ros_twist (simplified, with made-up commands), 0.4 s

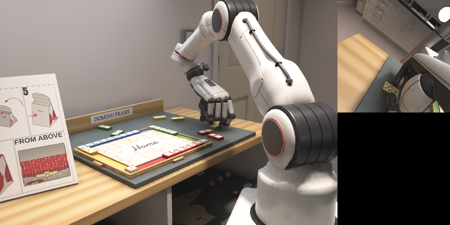R 361 -497 23, 0 0 -100, -94 35 0, 12, tips 24 43 155, 25 90 157, 9 61 106, -14 57 94, -31 55 85. Base. Camera 50 648 372, 39 -89 -24, -92 -40 -2

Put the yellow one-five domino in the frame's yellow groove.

twist: {linear: {x: 0.001, y: 0.000, z: -0.003}, angular: {x: 0.01, y: 0.00, z: 0.00}}
gripper: {position: 0.005}
thumb: {thumb_x: 0.000, thumb_y: 0.004, thumb_z: 0.000}
index: {index_x: 0.000, index_y: -0.011, index_z: 0.000}
middle: {middle_x: 0.000, middle_y: 0.000, middle_z: 0.000}
ring: {ring_x: 0.000, ring_y: 0.000, ring_z: 0.000}
little: {little_x: 0.000, little_y: 0.000, little_z: 0.000}
cmd_vel: {linear: {x: 0.000, y: 0.000}, angular: {z: 0.000}}
